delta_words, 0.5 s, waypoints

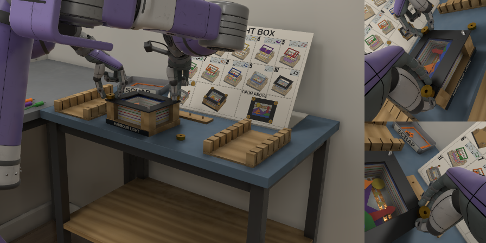R -11 414 1381, 1 100 -2, 4 2 100, 21, tips 15 30 124, 24 65 125, 6 67 125, -10 40 65. L -198 412 1381, 0 100 1, -95 0 -31, 22, tips 15 -29 124, 24 -66 126, 6 -66 125, -10 -40 65. Base. Camera 503, 1 34 94, 100 -2 0

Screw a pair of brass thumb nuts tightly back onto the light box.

R up 1 away 1 ccw 26 tipleft 1 close 18t500509498i499495499m500495499r500500498 L right 1 ccw 27 tipright 1 close 20t501489497i499506498m500504499r500500498 B500500500
